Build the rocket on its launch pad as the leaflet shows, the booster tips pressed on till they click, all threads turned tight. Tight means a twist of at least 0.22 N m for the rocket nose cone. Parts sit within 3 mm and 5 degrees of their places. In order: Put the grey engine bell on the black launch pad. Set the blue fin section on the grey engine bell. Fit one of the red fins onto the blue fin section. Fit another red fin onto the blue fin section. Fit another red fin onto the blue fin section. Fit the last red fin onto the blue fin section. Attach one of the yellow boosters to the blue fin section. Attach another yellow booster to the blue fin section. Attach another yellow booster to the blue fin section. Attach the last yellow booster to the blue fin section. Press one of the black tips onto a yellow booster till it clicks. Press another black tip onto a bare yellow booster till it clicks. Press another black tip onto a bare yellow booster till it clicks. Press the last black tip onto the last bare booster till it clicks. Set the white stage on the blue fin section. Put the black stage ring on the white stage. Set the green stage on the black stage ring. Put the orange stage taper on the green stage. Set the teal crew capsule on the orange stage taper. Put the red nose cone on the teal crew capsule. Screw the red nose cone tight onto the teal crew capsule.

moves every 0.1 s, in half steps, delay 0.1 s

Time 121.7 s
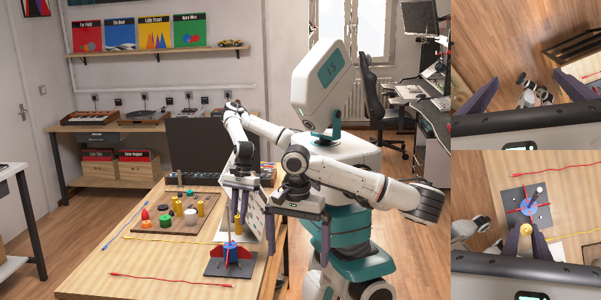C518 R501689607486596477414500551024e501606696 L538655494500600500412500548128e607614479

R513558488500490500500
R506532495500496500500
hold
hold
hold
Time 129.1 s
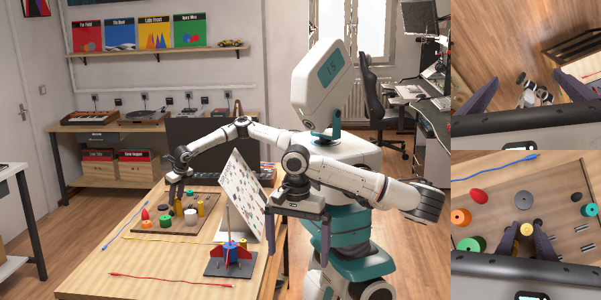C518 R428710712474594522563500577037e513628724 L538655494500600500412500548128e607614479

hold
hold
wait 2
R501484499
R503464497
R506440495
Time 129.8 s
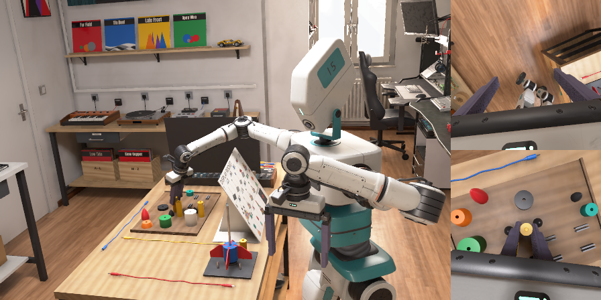C518 R428709712474594522563500577024e513628724 L538655494500600500412500548128e607614479

R505424490
R494414484500498500500
R477410478
R466410466500498500500
R464416451501496499500
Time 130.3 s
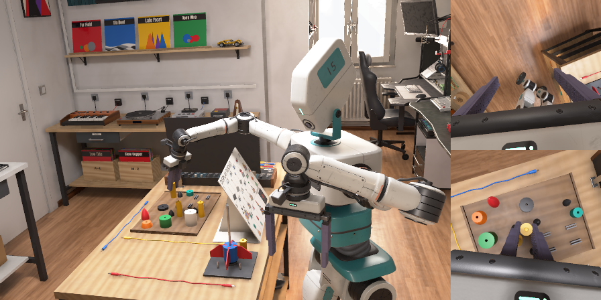C518 R426688708473594521563500578024e514623724 L538655494500600500412500548128e607614479

R477426432
R494438419500496500500
R515456409500496500500e488472468
R532472404500496500500e494472476
R543486405500496500500
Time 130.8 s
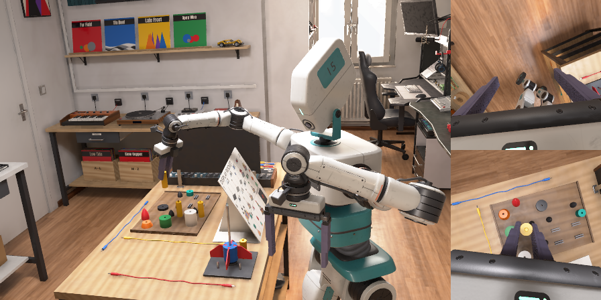C518 R423670689473594521560500580024e506614712 L538655494500600500412500548128e607614479

R549496405499496499500
R552500408499496499500
R553500407
R552500405500496500500
R552500405e488478460
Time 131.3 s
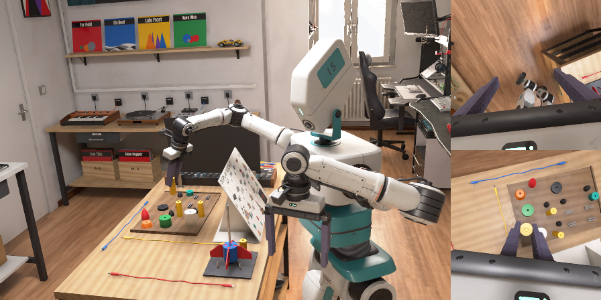C518 R436668663472594520557500582024e504610706 L538655494500600500412500548128e607614479

R553500407499496499500e488476454
R553500407
R553502407499496499500
R552502408
R552500405499496499500
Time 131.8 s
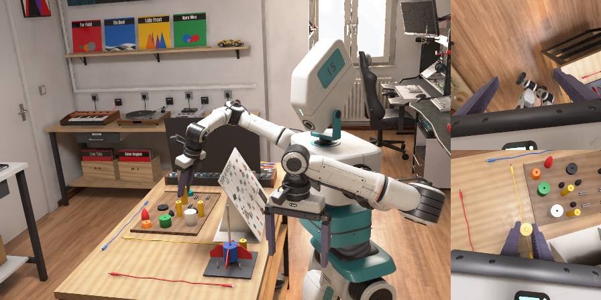C518 R450668637471594519554500584024e501604693 L538655494500600500412500548128e607614479

R552500405
R553500407500496500500e495482426
R552500408e498484423
R552500408499496499500e501488421
R552502408499496499500
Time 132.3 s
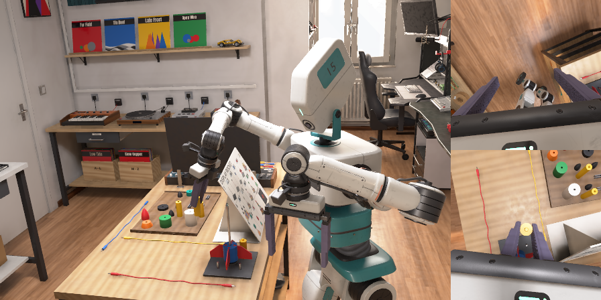C518 R465668612471594518552499585024e498600673 L538655494500600500412500548128e607614479

R556508410499496501500
R560514414499496501500
R564530424499496499500
R568548438499496499500
R567566464499494501500
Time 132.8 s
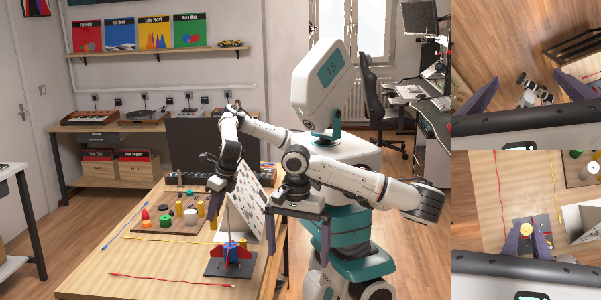C518 R481672588470594517549499587024e501600651 L538655494500600500412500548128e607614479

R565578485
R556582506499496499500
R546582518
R530572516
R516556509501498499500
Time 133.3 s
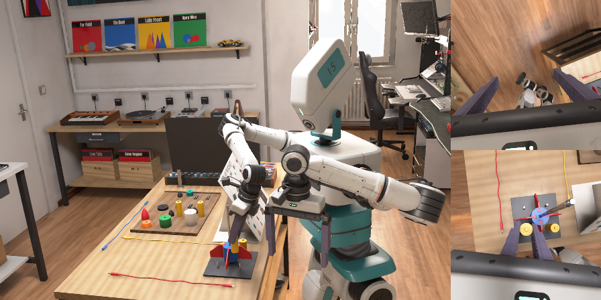C518 R497692585469594516546500589024e500606644 L538655494500600500412500548128e607614479

R508530503
hold
R500500500
hold
hold
R499502501501500504500
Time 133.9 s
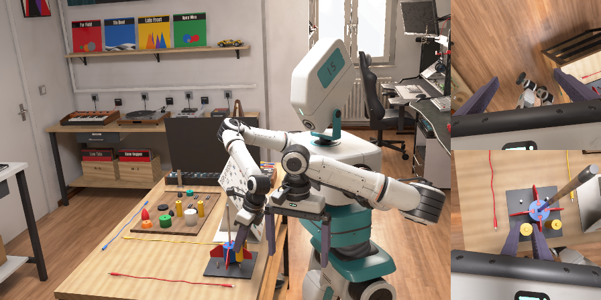C518 R499700586470594516545499589024e499610642 L538655494500600500412500548128e607614479

R497504500504500510500
R497506500505500512500
R497506503506500513500
R497506503505500512500
R499506501505500509500
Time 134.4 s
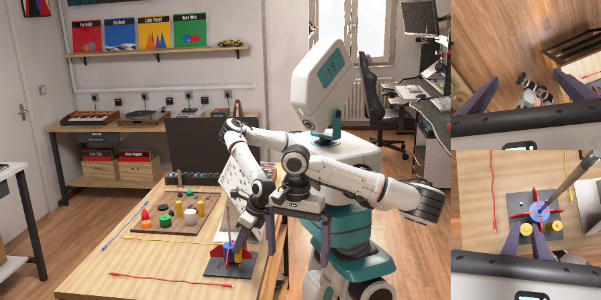C518 R498701586462591519545500589024e501609638 L538655494500600500412500548128e607614479

R499510501
R500514500
R500516500
R500522500
R500536500
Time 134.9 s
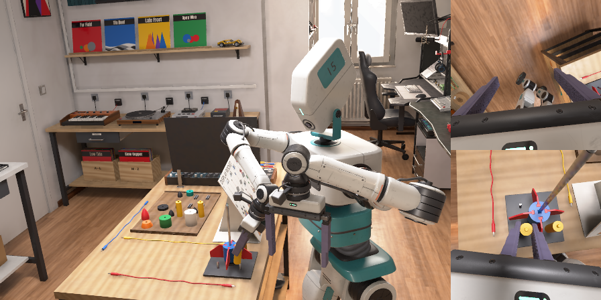C518 R498703586458588521545500589024e502610635 L538655494500600500412500548128e607614479

R500550500
R500558500
R496502498501500499500
hold
R494498500499500499500
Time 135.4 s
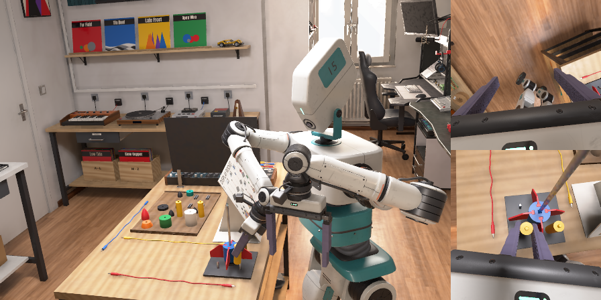C518 R498704586457587523545500589024e503611633 L538656494500600500412500548128e607614479

hold
hold
R500488500
R500480500
R500484500
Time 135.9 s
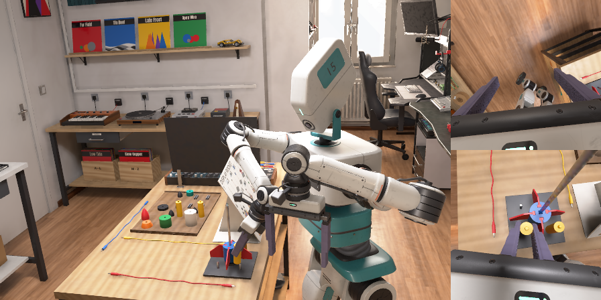C518 R498703586457588522545500589024e502610634 L538655494500600500412500548128e607614479

hold
hold
hold
R504510499
R507518499499500499500
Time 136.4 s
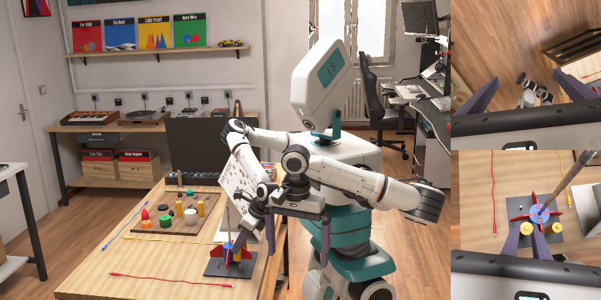C518 R498701586457588522545500589024e502609635 L538655494500600500412500548128e607614479

R506520500
R501518501499500499500
R500516500
R500520500
R500534500
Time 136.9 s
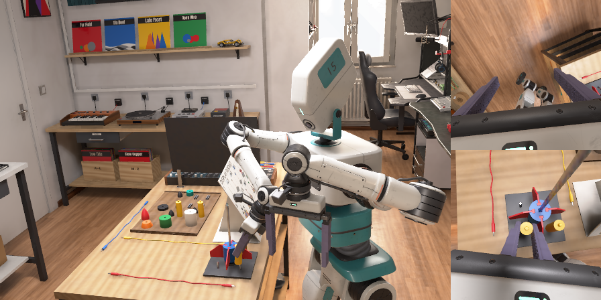C518 R498704586457588522546500589024e502611634 L538655494500600500412500548128e607614479

R500548500
R499556501
R499562501
hold
hold
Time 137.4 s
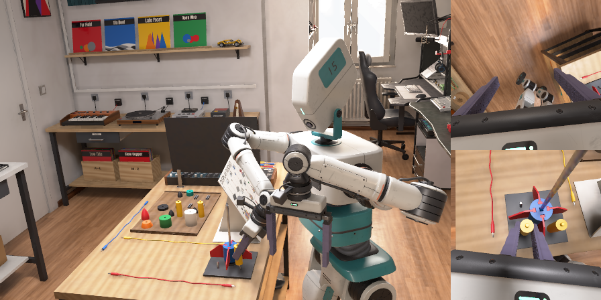C518 R498707586455587522546501589024e502613632 L539655494500600500412500548128e607614479

R503544500
hold
R503540500
R503522500
R503502500
R504482502
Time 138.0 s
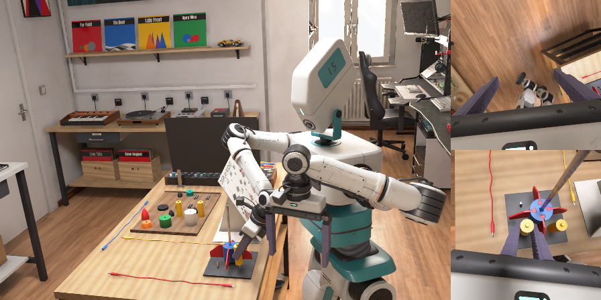C518 R498707586456587522546500589024e502613632 L538655494500600500412500547128e607614479

R501466501
R500474500
R500492500
hold
hold
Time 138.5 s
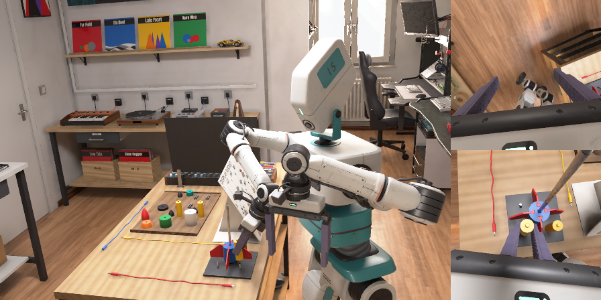C518 R498702586458588521545500589024e502610635 L538655494500600500412500548128e607614479

R504506499497500497500
R506512497496500493500
R507514496496500490500
R507514496495500491500
R504514499
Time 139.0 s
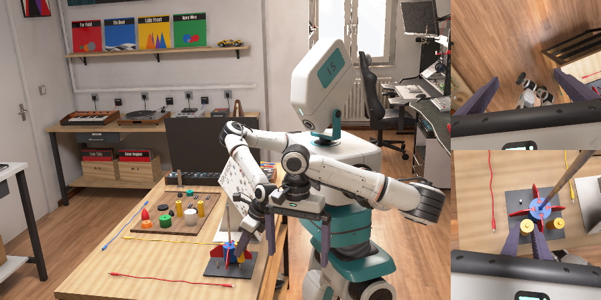C518 R500704585463591519546500589024e501611636 L538655494500600500412500548128e607614479

R501516499499500499500
R500518500
R500518500
R500532500
R500546500
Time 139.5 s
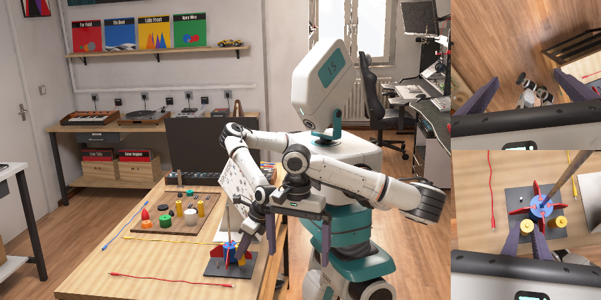C518 R500706585463591518546501589024e500613636 L538655494500600500412500548128e607614479

R500554500
R496504498500500500500
hold
hold
hold
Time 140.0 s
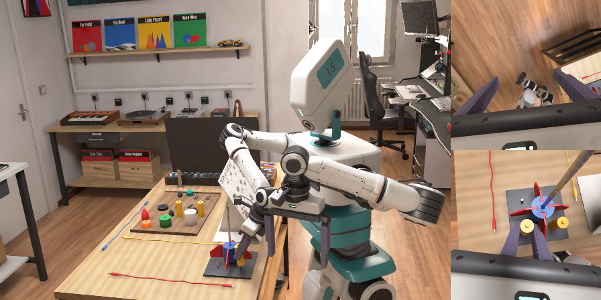C518 R499706585461590519546501589024e501613635 L538656494500600501412500547128e607614479

hold
R499496501505500503500
R498488504508500509500
R497486503508500512500
R498492504507500510500
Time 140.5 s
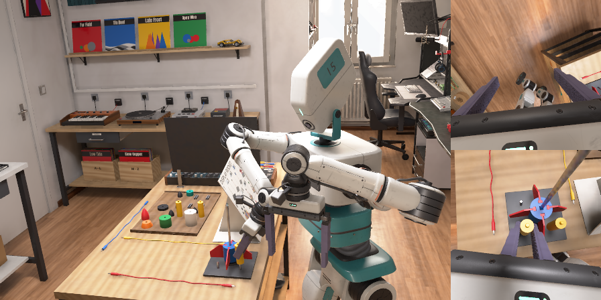C518 R499705585457588522546500589024e502612633 L538655494500600500412500548128e607614479

R497496503504500507500
hold
hold
R500502500
R500506500501500501500
R500510500
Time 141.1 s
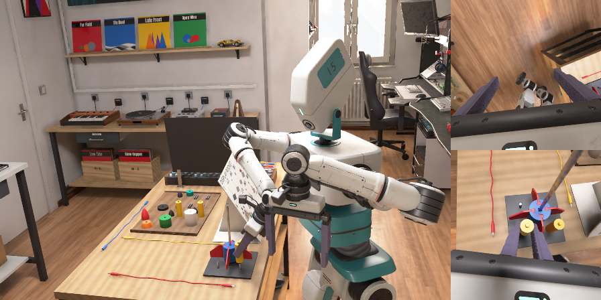C518 R499704586454585524546500589024e504612630 L538655494500600500412500548128e607614479

R500514500
R501516499
R501518499
R500524500
R500528500
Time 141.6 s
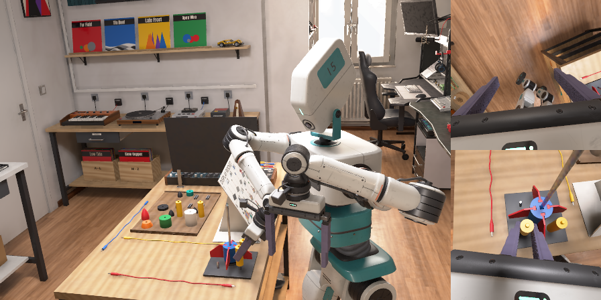C518 R499708586453585525546499589024e504614629 L538655494500600500412500548128e607614479

R500524500
R500516500
R500508500
hold
hold
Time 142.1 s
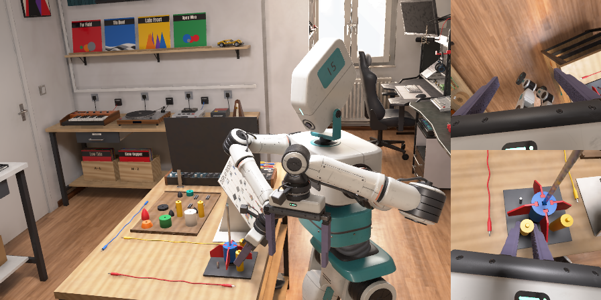C518 R499713586453585525546500589024e504617627 L538655494500600500412500548128e607614479

R500506500500500500510
hold
hold
hold
R499504501
hold
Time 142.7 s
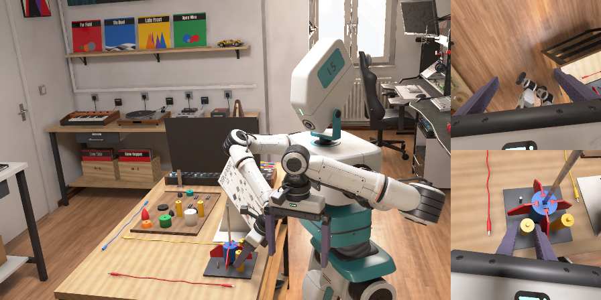C518 R499714586453585525546499589034e504617627 L538655494500600501412500548128e607614479

R504484499
R513462494
R516438491501498499500
R515418489500492497500
R510404491499486499500
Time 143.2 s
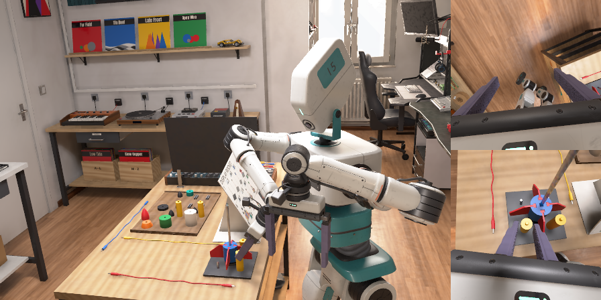C518 R501703584453585524544499590034e505613628 L538655494500600500412500548128e607614479

R506398495499478499500
R502396496500474497500
R497396497500474497500
R493396501500472497500
R490396509500470497500
